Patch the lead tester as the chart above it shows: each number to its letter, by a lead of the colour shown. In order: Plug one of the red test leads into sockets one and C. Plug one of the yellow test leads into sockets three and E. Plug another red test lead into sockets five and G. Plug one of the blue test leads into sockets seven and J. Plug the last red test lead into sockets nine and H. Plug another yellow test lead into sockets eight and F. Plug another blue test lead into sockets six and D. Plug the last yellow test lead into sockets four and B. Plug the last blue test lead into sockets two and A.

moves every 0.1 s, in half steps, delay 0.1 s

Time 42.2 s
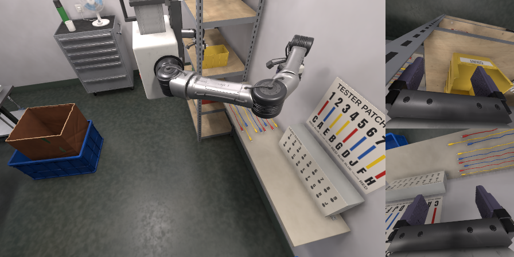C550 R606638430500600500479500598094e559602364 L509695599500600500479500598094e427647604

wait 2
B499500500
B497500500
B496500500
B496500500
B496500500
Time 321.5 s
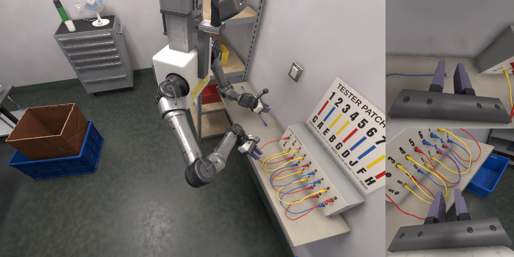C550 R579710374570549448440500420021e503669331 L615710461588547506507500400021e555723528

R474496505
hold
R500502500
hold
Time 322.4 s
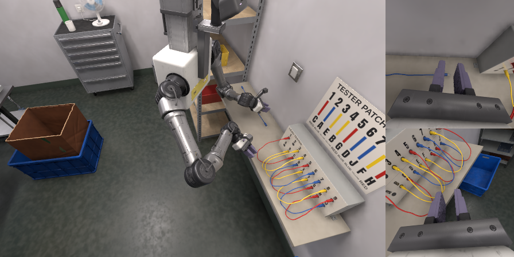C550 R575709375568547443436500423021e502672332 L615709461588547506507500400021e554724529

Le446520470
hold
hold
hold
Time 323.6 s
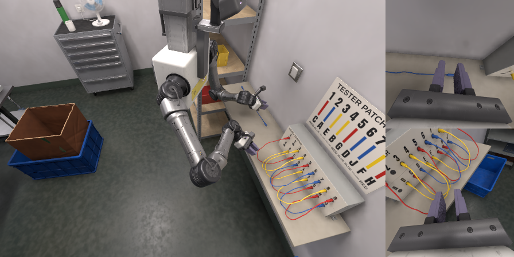C550 R579709381572547448441500419021e508672333 L613709470587547513514500401021e540727526

B490493560
B488492567
R500500502 B486492572
B485493575
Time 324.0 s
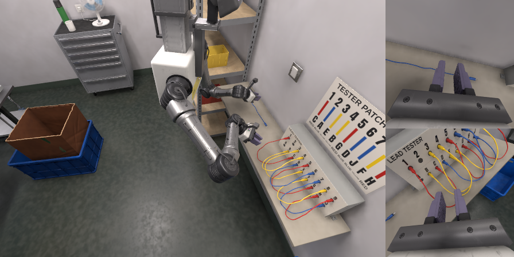C550 R588709399580547463458500409021e526672338 L605709493583547529533500405021e523727534

B485493577
B484494577
B484496574
B486496569
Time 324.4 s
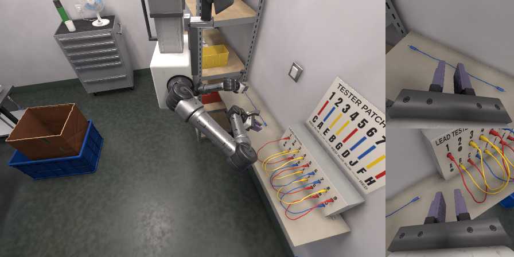C550 R594709425587547482480500402021e548672351 L588709520574547547554500416021e499727541

B487497564
B488499557
B490500548
B492500537
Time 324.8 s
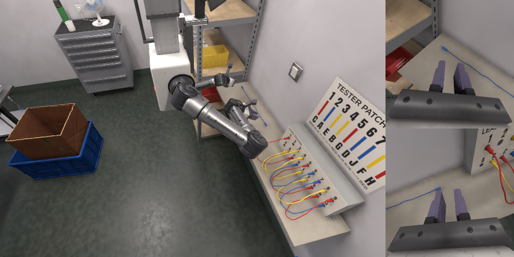C550 R593709447588547499499500400021e563672366 L570709539564547560568500427021e478727543

B495500526
B497500514
hold
hold
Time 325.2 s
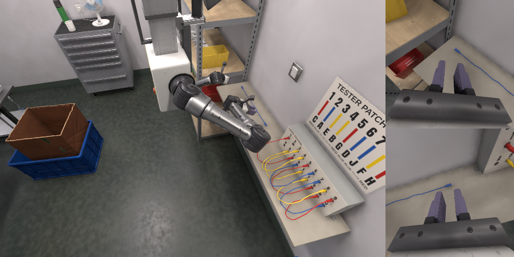C550 R592709455588547505505500400021e568672374 L562709546560547565573500432021e469727543

hold
hold
hold
R515506504500506500503 L515506506500496500500
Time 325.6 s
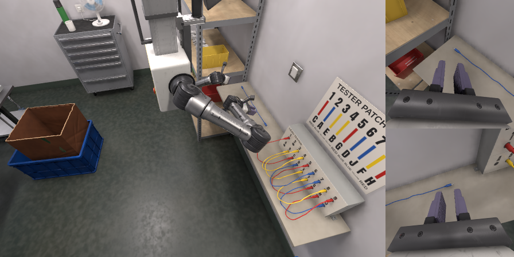C550 R592709455588547505505500400021e568672374 L563709546560547565573500432021e469727543

R531514510500512500500 L532514514500492500500
R554522514500524500500 L552522528500484500500
R568530510500536500500 L563528541500474500500
R569532504500544500500 L564532545500468500500
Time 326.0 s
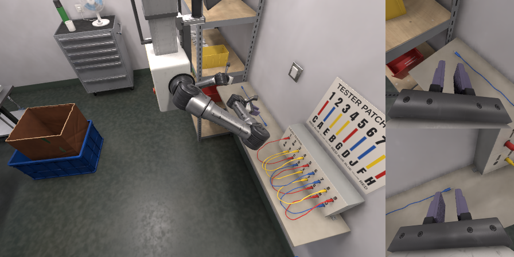C550 R601713457588547493492500400024e569674379 L571713550554547570579500439021e474727542

R562532499500550500500 L559532543500464500500
R552534496500554500500 L553534542500460500500
R542532497500554500500 L551534540500458500500
R536532500500554500500 L551534536500458500500
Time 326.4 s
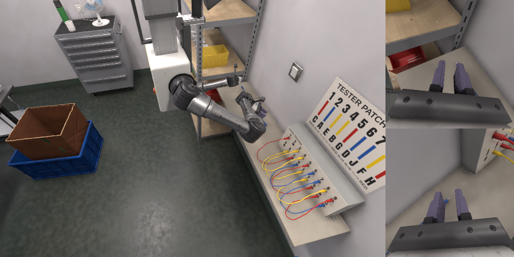C550 R614721457579547460455500411024e570680394 L584721560532547582593500464021e490723537

R533534506500554500500 L550534530500460500500
R528538515500550500500 L551538526500464500500
R525544521500546500500 L549544523500468500500
R520554520500536500500 L540554516498476500500
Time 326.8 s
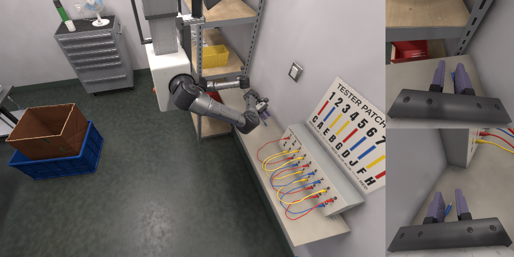C550 R621729459558547433424500435024e568686412 L595729566507546588600500492021e508715532

R512562517500524500500 L529560509498484498500
R503552510500512500500 L512550503500492500500
R500534504 L502534498500498500500
R502516500 L500518498
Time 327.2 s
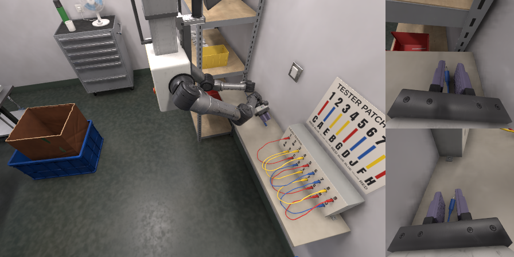C550 R623740461546547424415500448024e563689430 L600740568497546589600500503021e520706529

hold
hold
hold
R502512504 L502510502498498500500
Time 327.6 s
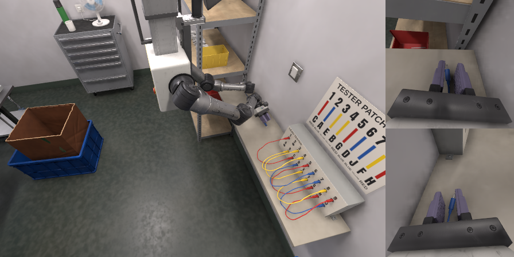C550 R623741461546547425415500448024e563690431 L600741568498547588600500503021e520706529

R505522507502500500500 L506520501
R503524508 L506524501500498500500
R500522502 L502524500
R500520500500498500500 L500518498
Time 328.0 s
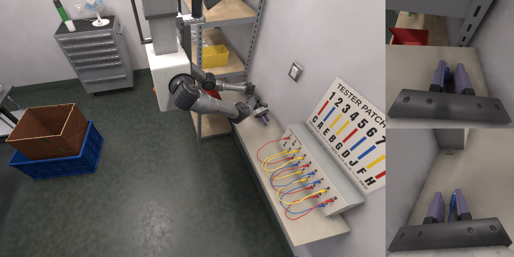C550 R624745462546547425415500448024e561691435 L601745569496547588600500504021e523704528

R500514500 L498512498
L500508500
hold
hold
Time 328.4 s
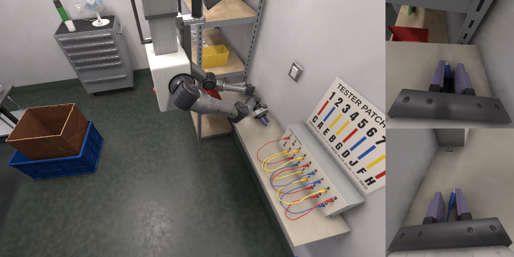C550 R624747462547547425415500447024e560691436 L601747568496547588600500505022e524703528

L500504500498500500479
hold
hold
L498504500
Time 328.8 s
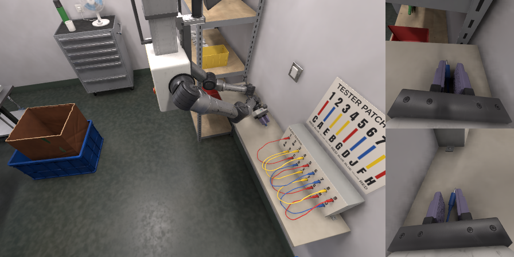C550 R624747462547547425415500447024e560691436 L601747568496547588600500505015e524702528

hold
hold
R500504500502500500476
hold
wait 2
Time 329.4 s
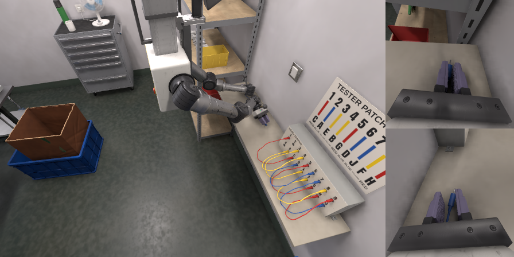C550 R624747462547547425415500447024e560691436 L601747568496547588600500505011e524702528

hold
hold
hold
R498494498 L496494500
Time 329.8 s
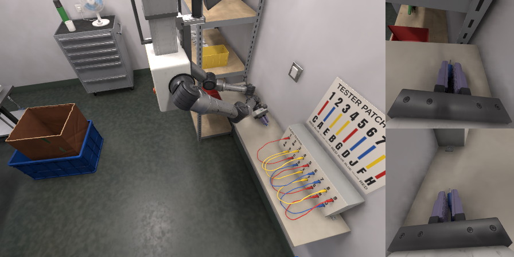C550 R624747462547547425415500447011e560691436 L601747568496547588600500505011e524702528

R496478498500498500500 L492480501500502500500
R498450500500490500500 L494452497500506500500
R502430502500480500500e535476436 L497432488500514500500
R508420497500468500500 L499420474502524500500
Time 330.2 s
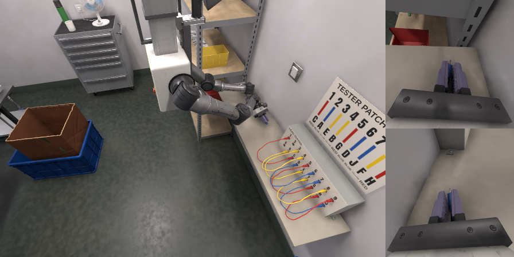C550 R623742463549548427417500444011e562691430 L600742568498548588600500502011e520706529

R507418493500456500500 L495420458502530500500
R501432488498450500500 L491432439500536500500
R496448486498448500500 L491446424500540500500
R491460489500448500500 L490456413502544500500
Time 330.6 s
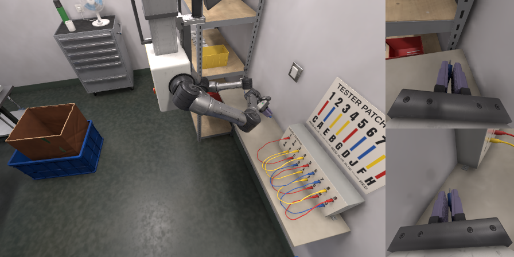C550 R624725462569548445438500422011e570683411 L599726559517548586598500480011e510714529

R487466489500446500500 L487460405502544500500
R477468489500446498500 L483464401502542500500
R468466488500448498500 L480466400500538500500
R460466482500454500500 L475468404500534500500
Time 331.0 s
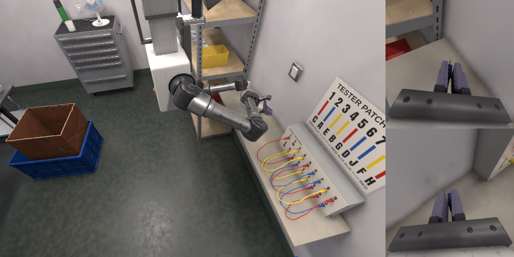C550 R621717459585547477473501404011e571677391 L596716539544547576587500450011e501720526

R459468477500460500500 L470470413500528500500
R467476478500472500500 L475478436500518500500
R478486482500486500500 L483486460500510500500
R491492493500494500500 L492492483
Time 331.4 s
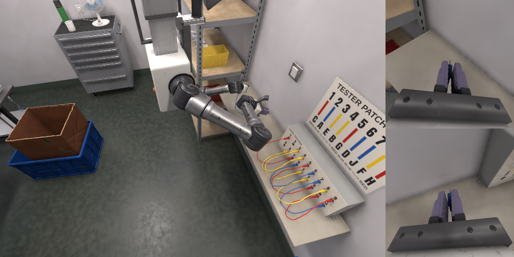C550 R612710455588547503503500400011e569670374 L590710520559547565574500433011e496722522

hold
hold
hold
B500500497
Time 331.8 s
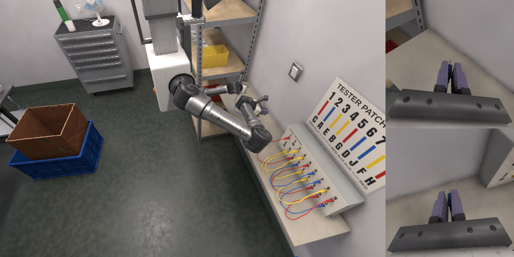C550 R611709454588547505506500400011e568669372 L589709518560547564573500432011e495723521

B501500488
B503500475
B505500463
B506500452
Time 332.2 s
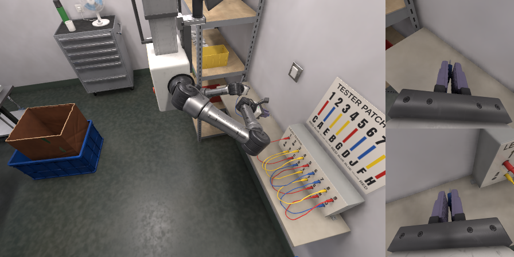C550 R611710447588547500500500400011e565669368 L592709512563547561570500428011e498722520

B507500443
B508500435
B509501428
B509502425
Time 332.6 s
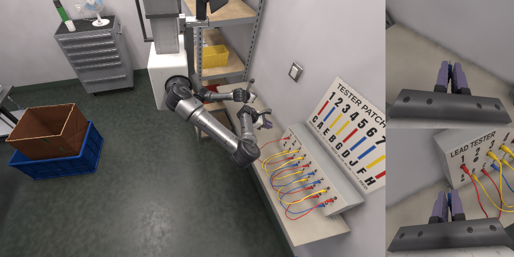C550 R609709421587547484482500402011e551669353 L602709488573547549556500417011e510722514

B509502425
B509502427
B508502430
B507503435
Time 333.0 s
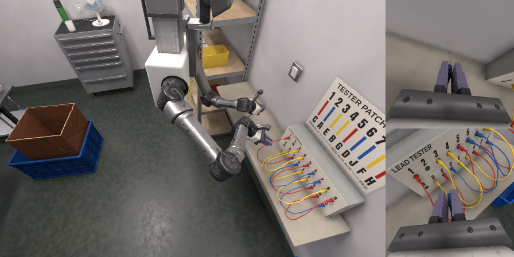C550 R599709391581547465460500408011e527669338 L608709458582547531535500406011e524722504

B506503443
B505503453
R500500500 B504502465
B503501477
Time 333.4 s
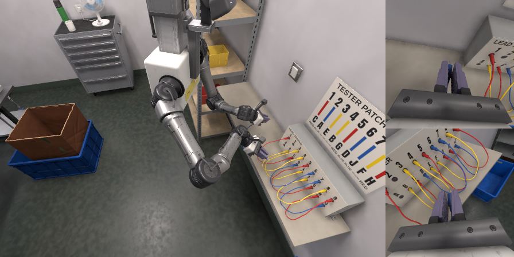C550 R588709371575547452446500416011e507669331 L608709437586547517520500402011e533722495

B501501489
hold
L500500502
hold
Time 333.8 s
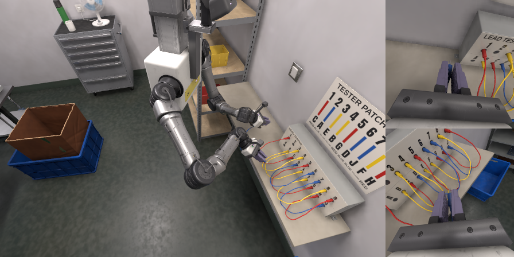C550 R586710368573547450443500418011e502669330 L607709433587547515517500401011e535722493

hold
hold
R504490496500496500500 L513500486500498500500
R513478488500490500500 L526502467500496500500
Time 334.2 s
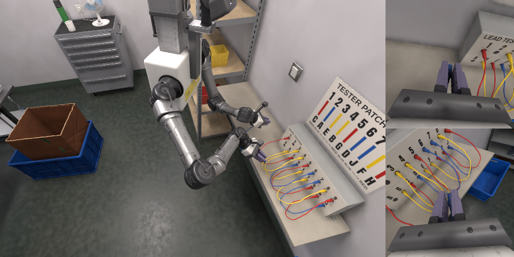C550 R586709368573547450444500417011e502669330 L608709433587547515517500401011e535722493

R526462485500480500500 L546500442500494500500
R541454487500468500500 L558506429500492500500
R554454496500460500500 L557526433500492500500
R565462507500456500500 L542552447500494500500
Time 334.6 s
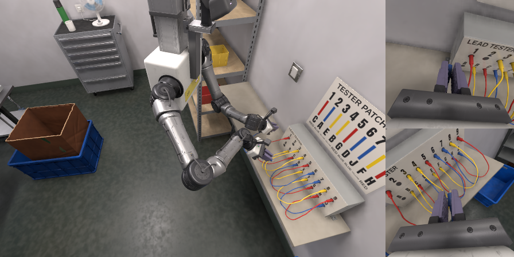C550 R593701366581547464460500408011e500663326 L618711420586547520522500403011e541716481

R571474520500456500500 L521574473
R574484528500456500500 L507586491
R575492536502456500500 L506588495
R573498538502456500500 L509576487
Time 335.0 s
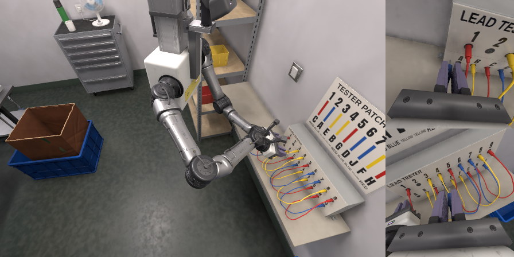C550 R609696370588547492491500400011e503656326 L623727414586547522524500403011e544712475

R570500532500460500500 L515548476
R563502525500468500500 L519520470
R548502515500480500500 L515506474
R529500507500490500500 L510504485
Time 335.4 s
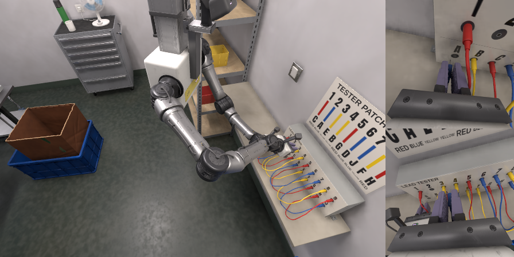C550 R623696376587547516518500402011e513650331 L626736409586547521524500403011e545709471

R510502503
R502502502500498500500
hold
hold
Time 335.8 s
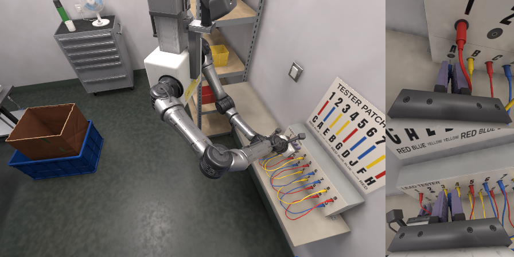C550 R625696377586547519521500402011e517649333 L627736408586547521524500403011e547707469

L508498501500500498500
L514498500500498498500
L518498502
L516498502
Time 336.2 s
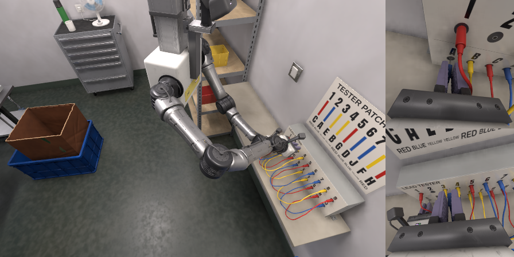C550 R625696377586547519521500402011e517648333 L629736408586546522525500403011e548706468

L519498506
L523496507
L529494509
L529492511
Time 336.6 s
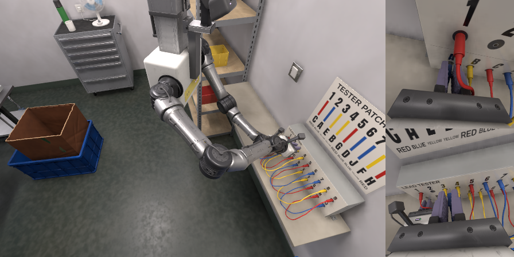C550 R625696377586547519521500402011e517648333 L631736409585547521524500403011e550704468

L529492511
R508496501
L519494508
L513496505
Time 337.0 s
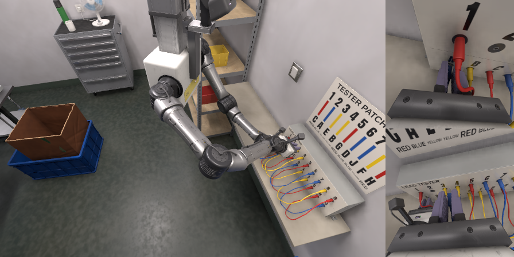C550 R625697377586547519521500402011e517648333 L632736409585548521524500403011e550704468

L511496505
hold
hold
L504498502500500500500
hold
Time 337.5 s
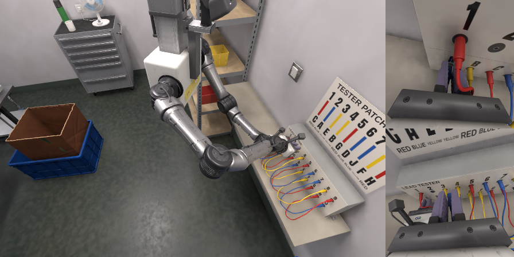C550 R625696377586547519521500402011e517648333 L632736409585548521524500403011e550704468

hold
hold
L502500500500500500500
hold
hold
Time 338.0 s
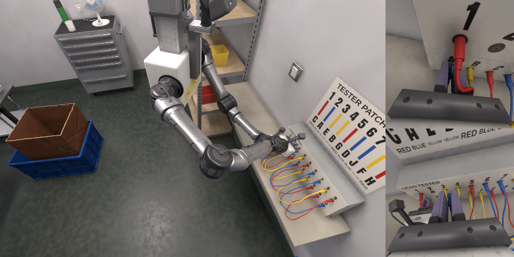C550 R625696377586547519521500402011e517648333 L632736409585548521524500403011e550704468

hold
L502500500500500500510
L502500500500500500507
hold
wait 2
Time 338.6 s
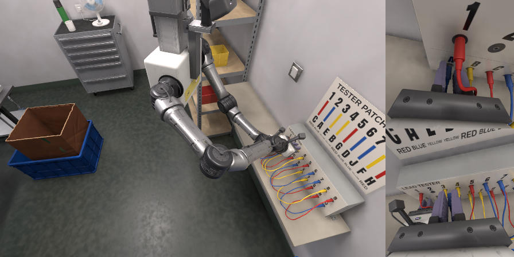C550 R626696377586547519521500402011e517648333 L633736409585548521524500403021e550704468

L496500498500502500500
L492498499500504498482
L492500499502504498500
hold
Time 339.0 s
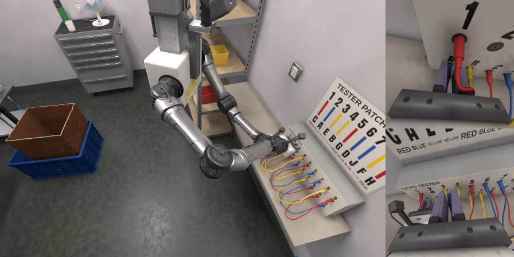C550 R626696377586547519521500402011e517648333 L632736409586547520523500403012e549705469

hold
hold
hold
L504500502
L508498503
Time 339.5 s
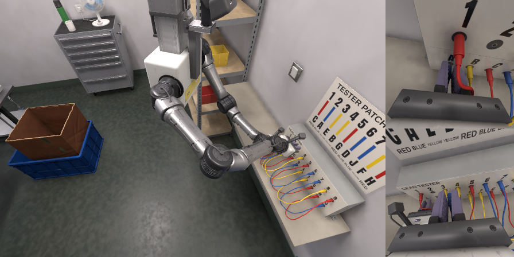C550 R626696377586547519521500402011e517648333 L632736409586546519522500402011e549705469

L517496508
L525494509
L525494509500500498500
hold
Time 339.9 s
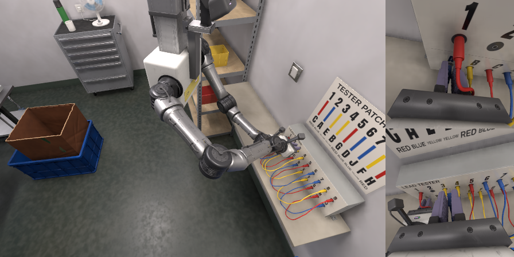C550 R625697377586547519521500402011e517648333 L632736409585548519522500402011e550705469

L513496507
L504496504
L504498504
L504498504
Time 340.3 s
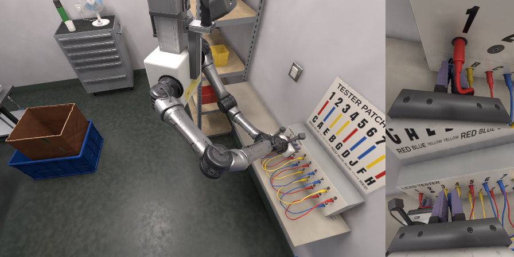C550 R625696377586547519521500402011e517648333 L633736409586547519521500402011e550705470

hold
hold
L504498504500500498510
hold
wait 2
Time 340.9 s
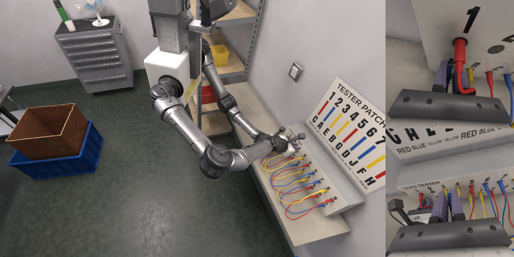C550 R625696377586547519521500402011e517648333 L633735409586547518521499402019e550705470

hold
hold
L498496500
L490492497
L480486500
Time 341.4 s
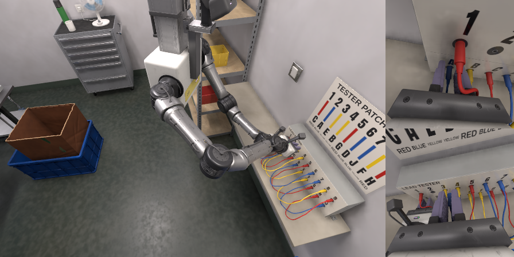C550 R626696377586547519521500402011e517648333 L633735410587546519521499402021e550705470

L470482505
L466484518
L469488532
L476474535
